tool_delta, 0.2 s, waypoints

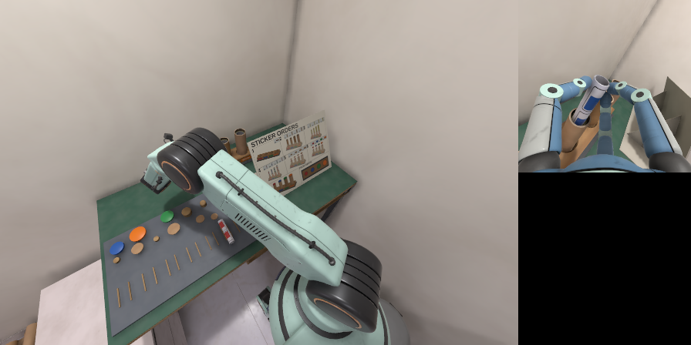R -241 479 583, 45 -1 89, 89 4 -45, 19, tips 0 -30 148, 9 7 147, -9 7 147. Base. Camera 700, 0 77 63, 100 0 0

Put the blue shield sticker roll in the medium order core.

R471501500500500500485t500511496i500495499m501493498
